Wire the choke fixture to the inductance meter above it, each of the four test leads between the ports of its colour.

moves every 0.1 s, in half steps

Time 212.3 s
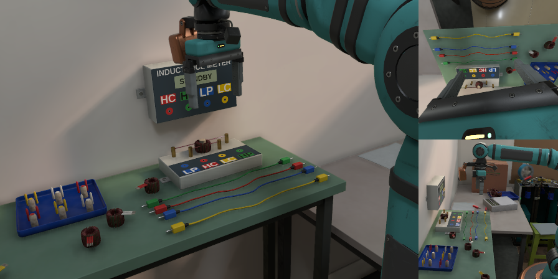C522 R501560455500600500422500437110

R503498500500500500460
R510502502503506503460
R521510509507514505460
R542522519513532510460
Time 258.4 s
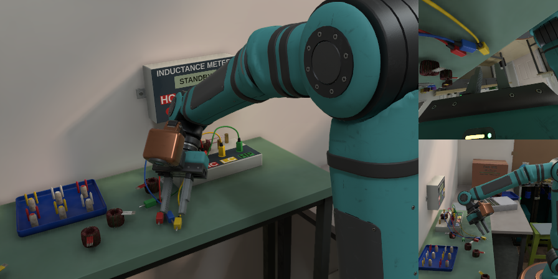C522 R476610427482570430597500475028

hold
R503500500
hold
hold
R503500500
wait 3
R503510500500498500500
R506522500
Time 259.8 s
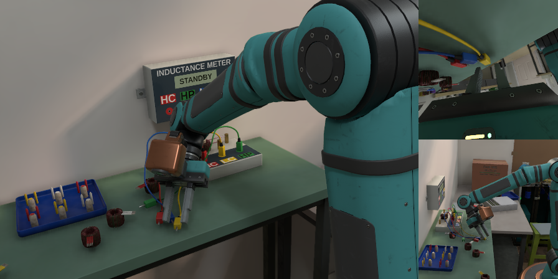C522 R476617427483569430597500476028

R503518500
hold
hold
hold
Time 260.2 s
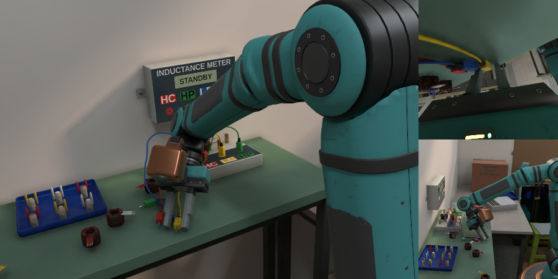C522 R476619427483570430597500476028

R502500499498500501472
hold
hold
hold
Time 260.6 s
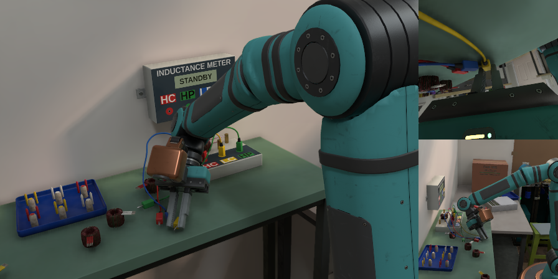C522 R476619427483569430597500476013

hold
hold
R504498489
R506498479
R507498471
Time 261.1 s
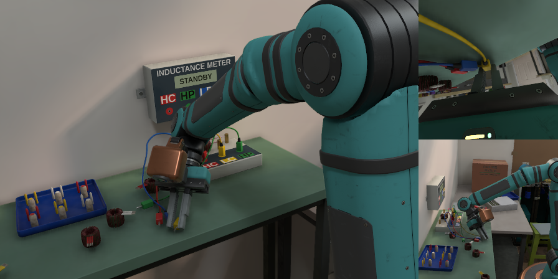C522 R476619426483569430597500476013

R508500469
R505500478
R505500488500500500512
R503500495
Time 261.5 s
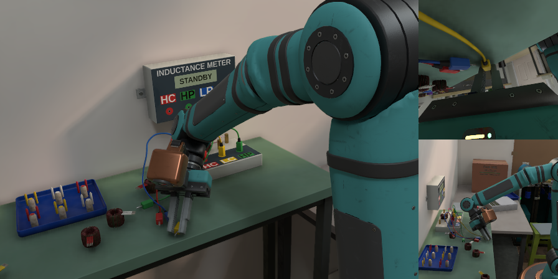C522 R477619422483569430597500476015

hold
hold
hold
R504498507
